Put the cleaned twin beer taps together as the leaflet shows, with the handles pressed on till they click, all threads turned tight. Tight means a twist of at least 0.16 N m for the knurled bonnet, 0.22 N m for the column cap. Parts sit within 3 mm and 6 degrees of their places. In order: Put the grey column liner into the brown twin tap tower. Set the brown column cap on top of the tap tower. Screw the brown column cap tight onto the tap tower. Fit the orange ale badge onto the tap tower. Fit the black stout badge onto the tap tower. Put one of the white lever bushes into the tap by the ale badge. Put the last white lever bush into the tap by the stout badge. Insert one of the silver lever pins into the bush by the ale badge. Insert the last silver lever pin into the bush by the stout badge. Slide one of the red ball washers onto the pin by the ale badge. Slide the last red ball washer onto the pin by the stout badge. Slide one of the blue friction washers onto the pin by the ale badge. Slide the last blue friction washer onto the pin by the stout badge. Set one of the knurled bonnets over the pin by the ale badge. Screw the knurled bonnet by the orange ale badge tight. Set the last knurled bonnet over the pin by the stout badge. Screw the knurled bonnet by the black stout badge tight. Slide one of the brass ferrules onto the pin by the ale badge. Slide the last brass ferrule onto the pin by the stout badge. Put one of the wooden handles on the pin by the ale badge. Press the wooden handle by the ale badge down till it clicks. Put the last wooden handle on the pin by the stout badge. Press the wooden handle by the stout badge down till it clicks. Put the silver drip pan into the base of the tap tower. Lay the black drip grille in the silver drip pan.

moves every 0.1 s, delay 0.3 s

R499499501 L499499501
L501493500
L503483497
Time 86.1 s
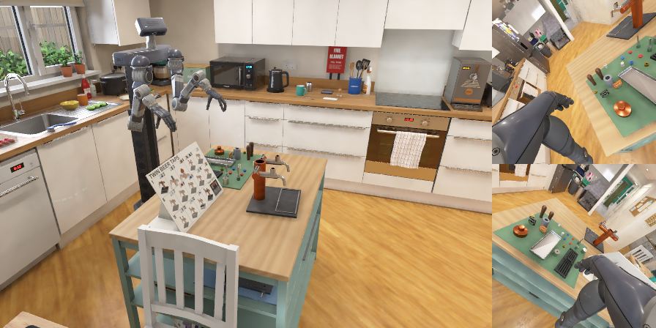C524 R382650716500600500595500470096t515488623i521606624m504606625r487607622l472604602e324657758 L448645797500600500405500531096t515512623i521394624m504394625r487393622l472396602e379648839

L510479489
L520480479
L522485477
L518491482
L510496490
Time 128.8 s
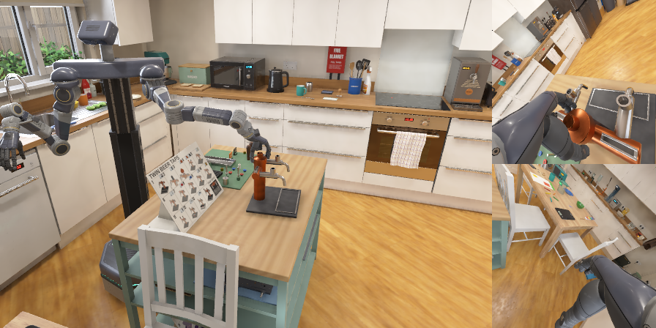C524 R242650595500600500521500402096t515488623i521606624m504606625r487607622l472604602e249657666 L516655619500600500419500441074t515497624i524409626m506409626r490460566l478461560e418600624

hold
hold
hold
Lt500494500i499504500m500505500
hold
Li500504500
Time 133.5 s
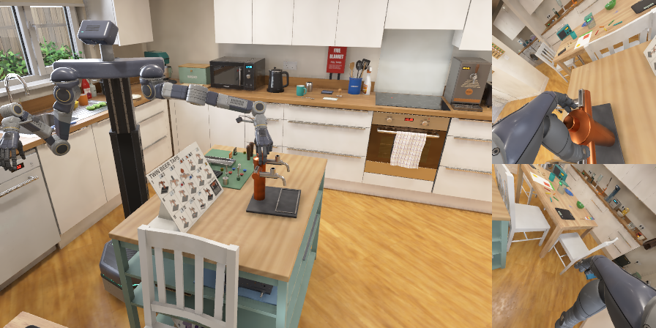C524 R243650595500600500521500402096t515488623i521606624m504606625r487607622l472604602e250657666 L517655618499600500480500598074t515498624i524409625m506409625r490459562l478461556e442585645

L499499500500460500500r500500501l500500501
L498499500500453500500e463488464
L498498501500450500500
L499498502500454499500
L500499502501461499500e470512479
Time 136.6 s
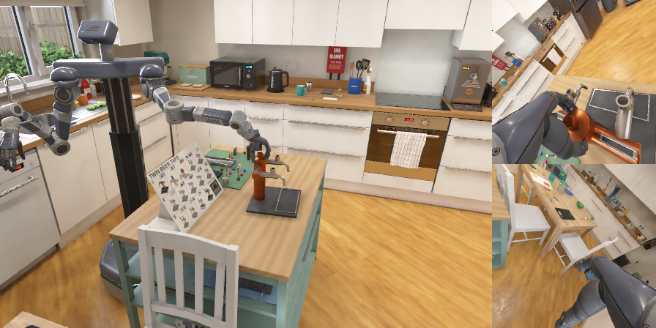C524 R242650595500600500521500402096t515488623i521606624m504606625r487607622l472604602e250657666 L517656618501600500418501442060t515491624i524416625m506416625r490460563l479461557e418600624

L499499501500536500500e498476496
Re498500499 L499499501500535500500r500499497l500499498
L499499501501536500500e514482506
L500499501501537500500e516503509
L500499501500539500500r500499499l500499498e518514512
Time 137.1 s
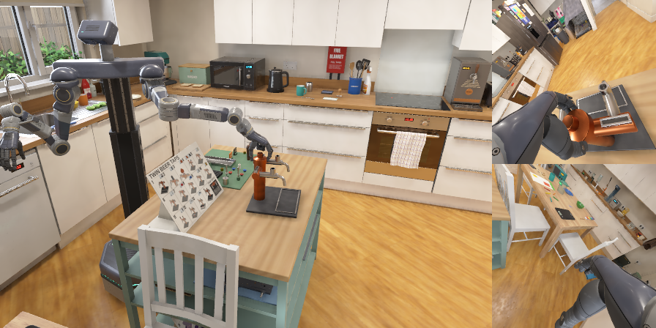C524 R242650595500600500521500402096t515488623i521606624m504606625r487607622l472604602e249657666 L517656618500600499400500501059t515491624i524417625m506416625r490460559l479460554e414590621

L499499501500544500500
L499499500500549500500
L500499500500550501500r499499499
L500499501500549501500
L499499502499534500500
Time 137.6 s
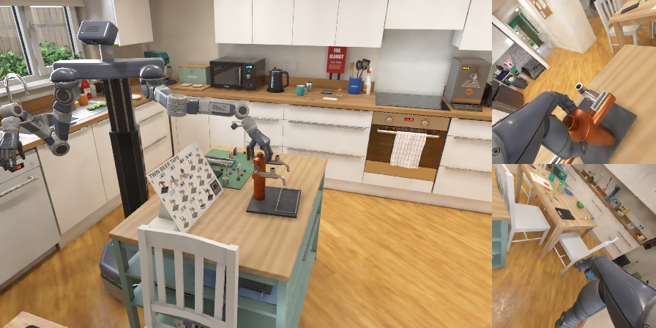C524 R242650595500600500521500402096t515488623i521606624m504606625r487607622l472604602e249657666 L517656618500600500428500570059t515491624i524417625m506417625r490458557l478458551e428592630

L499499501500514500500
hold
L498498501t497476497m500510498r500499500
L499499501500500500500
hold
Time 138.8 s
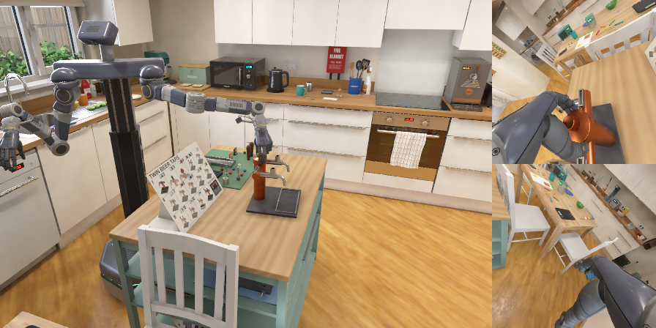C524 R243650595500600500521500402096t515488623i521606624m504606625r487607622l472604602e249657666 L517656618500600499479501598065t517495624i524415625m506415625r490457556l478458551e440594643

L498499501t499503500r500502506l501502505
Lt499501500r500501504l500501504
Lr500503504l500501503
Lr500502504l501502503
Ll501502503
L499499501501500500500
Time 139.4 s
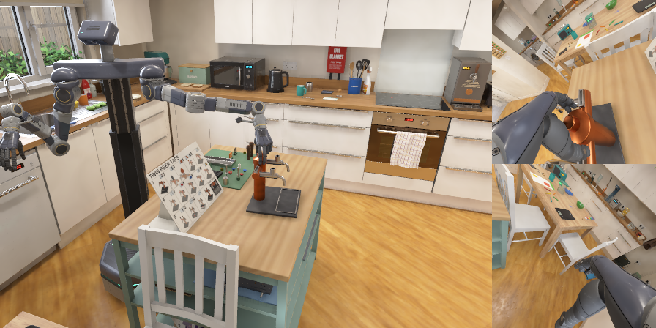C524 R243650595500600500521500402096t515488623i521606624m504606625r487607622l472604602e249657666 L517655618500600500480500598074t515498624i524409625m506409625r490459561l478460555e440594643

L500499501501486500500r500499502l500500502e489496486
L500499500500466500500
L498499500500455500500
L497499501500450500500l500499501e460503465
L498499501500451500500
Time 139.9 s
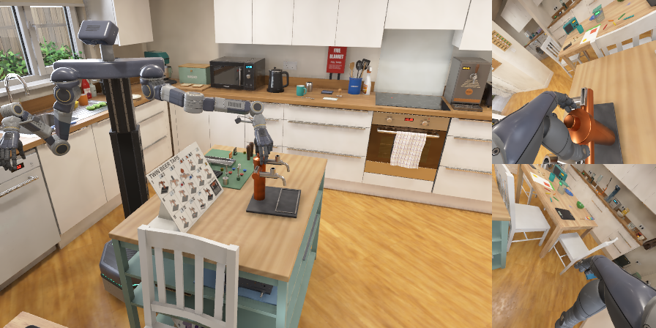C524 R243649595500600500521500402096t515488623i521606624m504606625r487607622l472604602e250657666 L517656618499600500456500590074t515498624i524409625m506409625r490460565l478462559e434593636

L500499501501457500500e470502481
L501499502501460499500
L501498501500462499500
L500499501500463500500
L499499501500462500500e497516501
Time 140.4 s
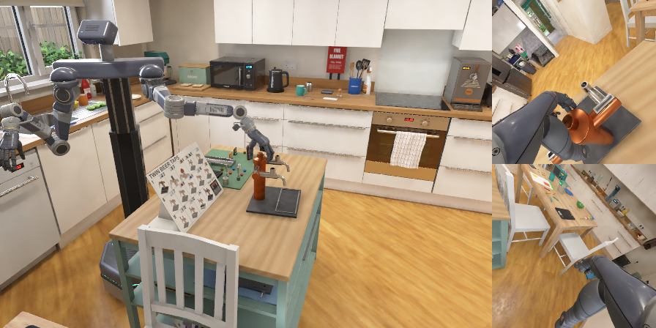C524 R242650595500600500521500402096t515488623i521606624m504606625r487607622l472604602e249657666 L517655619499600500403499525074t515498624i524409625m506409625r490460566l478461560e416595622

L499500501500461500500
L500499500500460500500
L500500502500467500500
L500499502500483499500
hold
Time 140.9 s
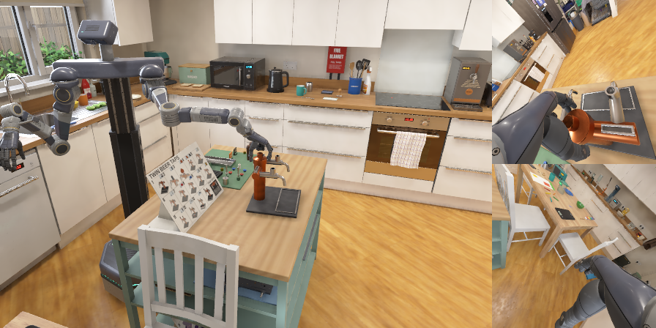C524 R242650595500600500521500402096t515488623i521606624m504606625r487607622l472604602e250657666 L517655618499600500411499454074t515498624i524409625m506409625r490460566l478461560e416603624

L499499501
hold
hold
Lt500496500i500503500m500503500
Lt500495500i500505500m500505500
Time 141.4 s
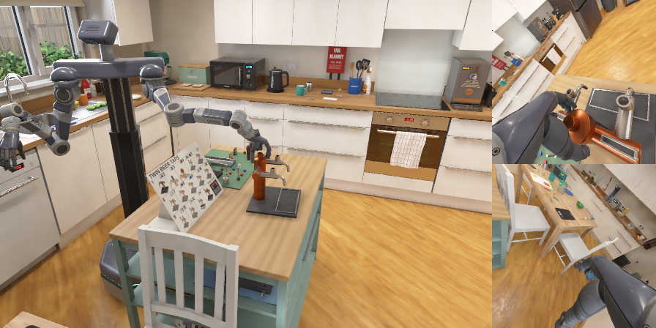C524 R242650595500600500521500402096t515488623i521606624m504606625r487607622l472604602e250657666 L517655619500600500419500441074t515498624i524409625m506409625r490460566l478461560e419603625

Lt500495500
Lt500495500i500505500m500505500
Lt499495500i500505500m500505500
Lt499500500i500505500m500505500
Lt500499500i499500500m500501500
Lt500491500i499503500m500504499r500500499l501500499
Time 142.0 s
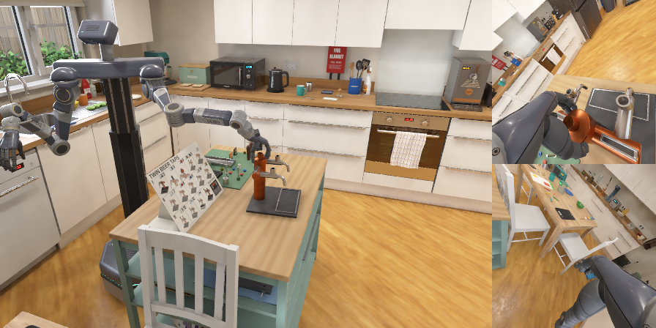C524 R242650595500600500521500402096t515488623i521606624m504606625r487607622l472604602e250657666 L517655619500600500419500442063t515494624i524416625m506416626r490460566l478461560e419603625

Lt501481499i499506500m500507499r500500497l501500497
Lt501475497i499510499m500510498
L499499501500502500500r500500497
L500499501500516501500i499512499m500512498r500500497l501499498e491497494
L500499501500531501500l501499498
L499499501499538500500r500500497l501499498
L499499501499538499500r500500497l500500498e494483493
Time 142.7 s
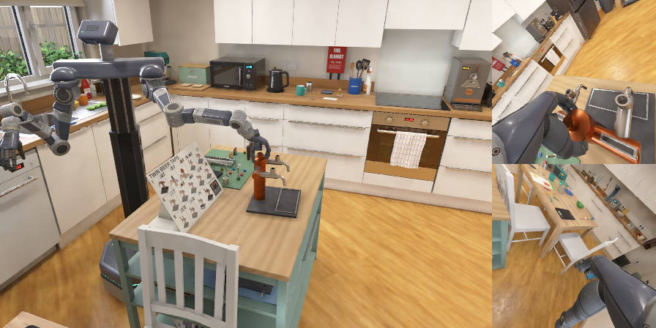C524 R242650595500600500521500402096t515488623i521606624m504606625r487607622l472604602e249657666 L517656618499600500413499450060t515491624i523417625m506416625r490460562l479461556e417603624

L500499501500538500500
L500499501501539500500r500499497l500500498e509492504
L500499501500540500500e514510510
L500499501500542500500e523515516
L500499500500547500500r499499499l500499499
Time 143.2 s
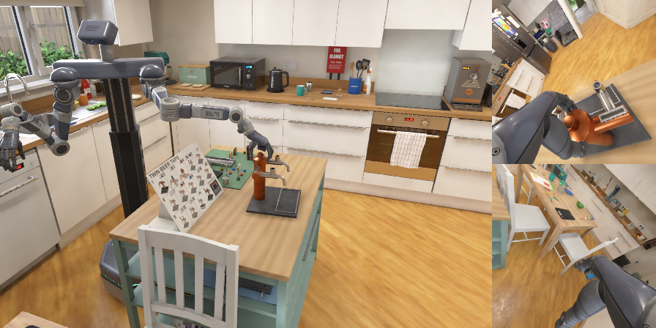C524 R242650595500600500521500402096t515488623i521606624m504606625r487607622l472604602e249657666 L517656618499600500404499527060t516491624i524417625m506416625r490460558l479460553e415596622

L500499500500551500500
L500499501500551500500
L500499501500548501500i500509499r500498499l500499499e544492543
L499499501500532501500
Lt498476497
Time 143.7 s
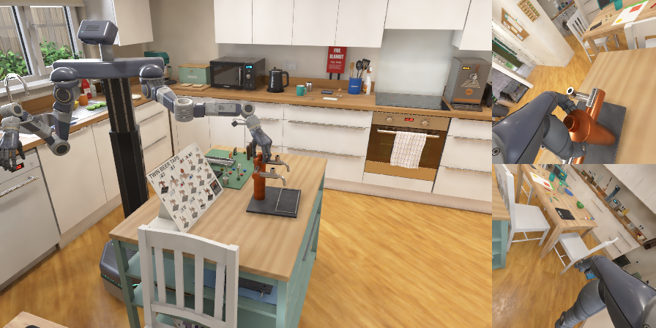C524 R242650595500600500521500402096t515488623i521606624m504606625r487607622l472604602e249657666 L517656618500600501461499592060t517492624i524418625m506418625r490458557l478459552e432599635

L499498501500503500500
L499498501500501500500
hold
Lt497479498i499508499m499508498
Lt499491500i500503500m500504500
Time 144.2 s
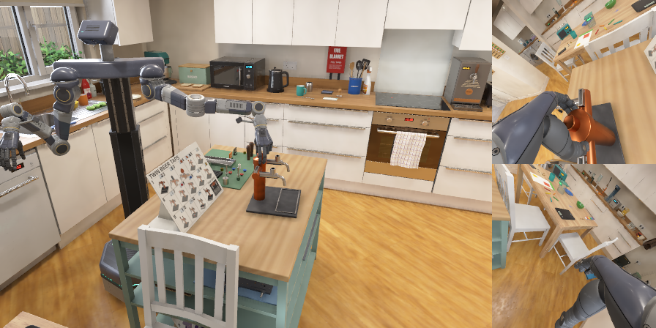C524 R242650595500600500521500402096t515488623i521606624m504606625r487607622l472604602e249657666 L517656618500600500480500598060t517492624i525418625m507417625r490457556l478458551e440597644

Lt500501500i500499500m500499500
Lt500502500i500498500m500498500
L499499501t500503500i500497500m500497500
Lt500503500i500496500m500496500
Lt499505500i500493500m500494500r500502504l500501503
Lt498503500i499495500
Lt498501500r500502507l501502506
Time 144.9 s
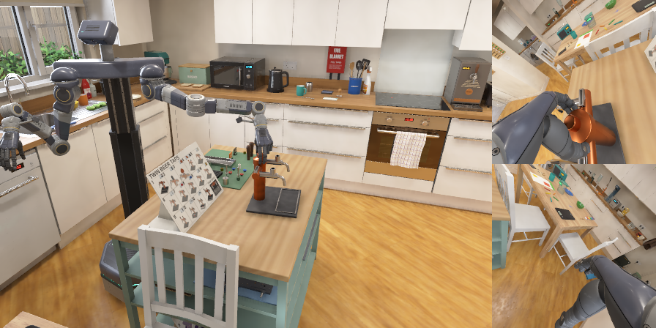C524 R243650595500600500521500402096t515488623i521606624m504606625r487607622l472604602e249657666 L517655618500600500480500598067t518496624i525414625m507414626r490457556l478458551e440597644

Ll500501503
Lt499499500l500500503
Lr500500502l500500502
L499499501500499500500r500500502
L499499500500485500500r500500502
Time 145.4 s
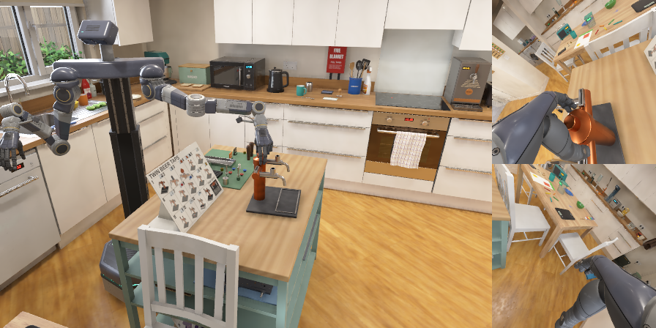C524 R243650595500600500521500402096t515488623i521606624m504606625r487607622l472604602e249657666 L517656618500600500480499598074t516498624i524409625m507409625r490459563l478460556e440597644

L499500500500467500500r500500502l501500501
L498499500500457500500e462505463
L498499501501452500500
L498499502501451500500l500501501e461507473
L499499502501455499500e468501479
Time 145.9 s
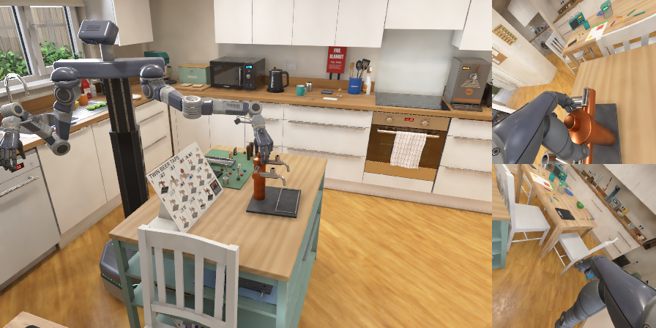C524 R243650595500600500521500402096t515488623i521606624m504606625r487607622l472604602e249657666 L517656618499600500442499581074t515498624i524409625m507409625r490459566l479460559e429599632

L500499502501459499500
L501499501500460500500
L500499500500461500500
L500500501501461500500
L500500501500460500500
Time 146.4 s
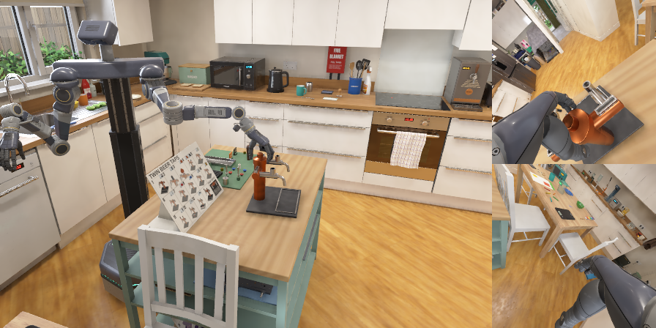C524 R242650595500600500521500402096t515488623i521606624m504606625r487607622l472604602e249657666 L517656619499600500402499518074t515498624i524409625m507409625r490459566l478461559e414603623

L500499501500459500500e518498510
L500499502500469499500
L501498502500486499500
hold
hold
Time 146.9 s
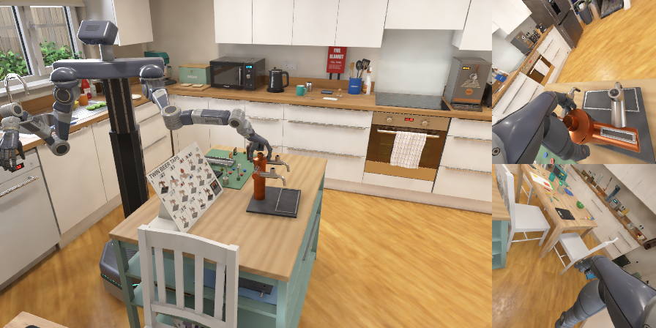C524 R242650595500600500521500402096t515488623i521606624m504606625r487607622l472604602e249657666 L517656618499600500415499447074t515498624i524409625m507409625r490459566l478461560e419605626

Lt500499500i500501500m500501500
Lt500495500i500505500m500505500
hold
Lt500495500i500505500m500505500
Lt500495500i500505500m500505500
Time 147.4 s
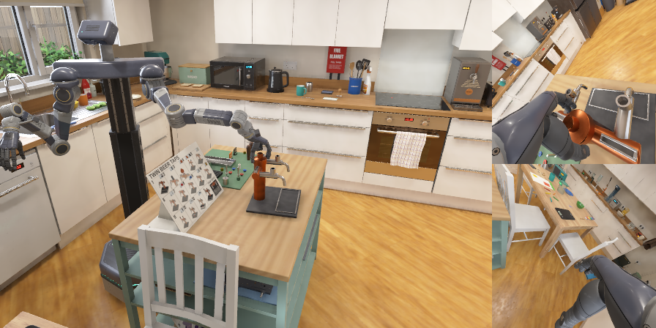C524 R242650595500600500521500402096t515488623i521606624m504606625r487607622l472604602e249657666 L517656618499600500419499442073t515497624i524410625m507410625r490459566l478461560e420605626

Lt499500500i500505500m500505500
Lt500501500i500505500m499500500
Lt500493500i500502500m500503499
Lt501483500i499505500m500506499r500500497l501499498
L498499501t501475498i499509499m500510498
Li499510499m500510498r500500497l501500497
L499499501500511500500t501477497i499512499m500512498r500500497l501500498
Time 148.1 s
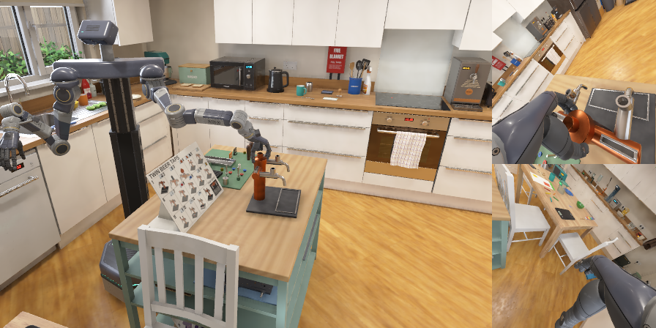C524 R243650595500600500521500402096t515488623i521606624m504606625r487607622l472604602e249657666 L517656618499600500419499442061t515493624i524417625m506416625r490459566l479461559e420605626

L499499501499528500500r500500497l500500498
L499499501499538500500r500500497l500500498
L499499501500540499500r500500497l500500498e490491492
L499500501500539500500e499494498
L499500501500540500500r500499497l500499498e508507506
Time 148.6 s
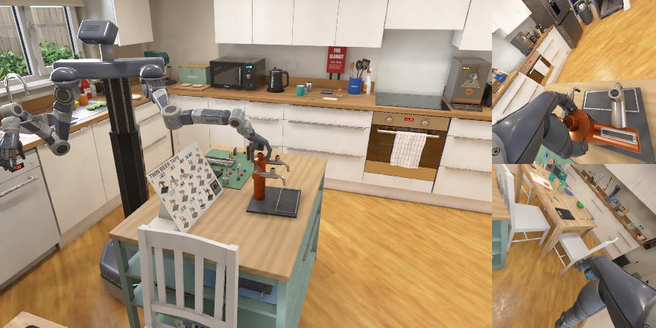C524 R242650595500600500521500402096t515488623i521606624m504606625r487607622l472604602e249657666 L517656618499600499404499474060t516491625i524417625m506416625r490460561l479460555e414606623

L500499501500543500500e515519515
L500499501500546500500e525517521
L499499500500549500500i499511499r500499498l500499498
L499499500500551500500
L499499500500551500500
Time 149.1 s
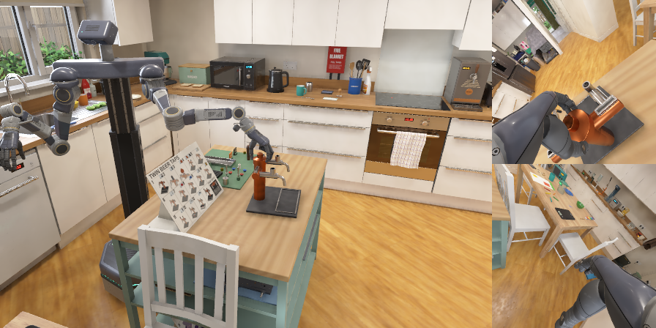C524 R242650595500600500521500402096t515488623i521606624m504606625r487607622l472604602e249657666 L517656618499600500414499550060t516492625i524417625m506417625r490459558l478459553e420609628

L499499501500547500500t500477497m500510498r499498499
L499499501499530501500
L499499501499511501500
hold
Lt498477497
